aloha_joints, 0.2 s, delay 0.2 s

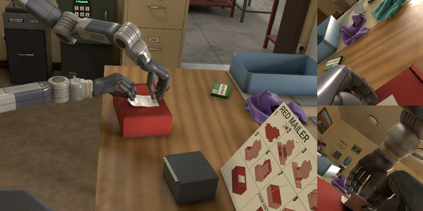R joints 8 -3 -36 92 -91 -21 90, 545 -34 105, 78 10 -62, 61 8 79, 0, tips 15 44 123, 22 53 125, 3 53 125, -12 46 120, -28 51 110. L joints -6 57 -51 56 12 -76 55, 636 -21 97, -1 0 -100, -99 -12 1, 3, tips 15 -38 125, 21 -56 125, 4 -56 126, -12 -56 121, -28 -59 109. Torso joints 607. Base. Camera 447 -1111 675, 16 86 -49, 99 -13 9
[-0.098, 0.997, -0.891, 0.971, 0.209, -1.319, 0.959, 0.03, 0.015, -0.038, 0.125, 0.021, -0.056, 0.125, 0.004, -0.056, 0.126, -0.012, -0.056, 0.121, -0.028, -0.059, 0.109, 0.137, -0.049, -0.622, 1.598, -1.587, -0.358, 1.565, 0.00, 0.015, 0.044, 0.123, 0.022, 0.053, 0.125, 0.003, 0.053, 0.125, -0.012, 0.046, 0.120, -0.028, 0.051, 0.110, 0.607, 0.000, 0.000, 0.000]

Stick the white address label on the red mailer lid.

[-0.103, 0.981, -0.893, 0.941, 0.198, -1.280, 0.964, 0.03, 0.015, -0.038, 0.125, 0.021, -0.056, 0.125, 0.004, -0.056, 0.126, -0.012, -0.056, 0.121, -0.028, -0.059, 0.109, 0.137, -0.058, -0.616, 1.584, -1.643, -0.353, 1.621, 0.00, 0.017, 0.068, 0.111, 0.019, 0.032, 0.114, 0.005, 0.041, 0.118, -0.012, 0.045, 0.120, -0.028, 0.051, 0.110, 0.607, 0.000, 0.000, 0.000]
